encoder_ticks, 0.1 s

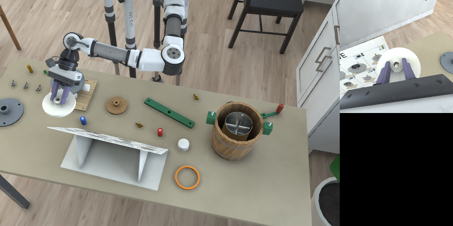R joints 25 85 83 107 140 86 -76, 441 -610 269, 44 -60 -66, -80 -60 0, 31. Torso joints 675. Base. Camera 1238 -642 1278, -45 31 -84, 51 86 4
2334,3014,2992,3260,3641,3029,1184,31,675,0,0,2048

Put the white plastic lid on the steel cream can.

2258,3011,2990,3334,3639,3077,1155,21,675,0,0,2048
